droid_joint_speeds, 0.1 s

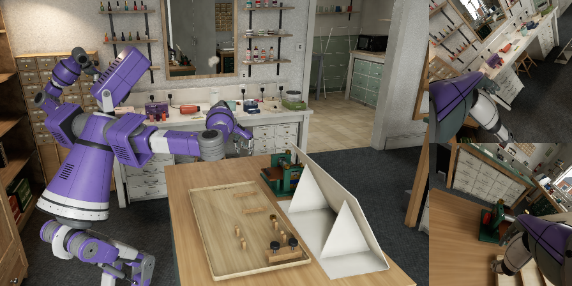R joints 140 87 -99 115 58 -103 94, 432 -484 997, 0 1 -100, 30 -95 -1, 20, tips 15 22 124, 15 71 126, 6 43 74, -10 41 66. L joints 145 77 -61 112 84 -115 47, 402 381 1205, 0 0 -100, -94 -34 0, 96, tips 15 12 123, 21 -106 124, 4 -106 125, -13 -107 122. Torso joints 373. Base. Camera -777 -1054 1580, 80 48 -37, 51 -86 -2

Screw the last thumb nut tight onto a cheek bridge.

[-0.07, 0.52, 0.10, 0.02, -0.14, -0.06, -0.16, 0.79, 0.000, 0.000, 0.000, 0.000, 0.000, 0.000, 0.000, 0.000, 0.000, 0.000, 0.000, 0.000, 0.00, 0.00, 0.00, -0.01, 0.00, 0.01, -0.01, 0.00, 0.000, 0.000, 0.000, 0.000, 0.000, 0.000, 0.000, 0.000, 0.000, 0.000, 0.000, 0.000, 0.000, 0.000, 0.000, 0.00]
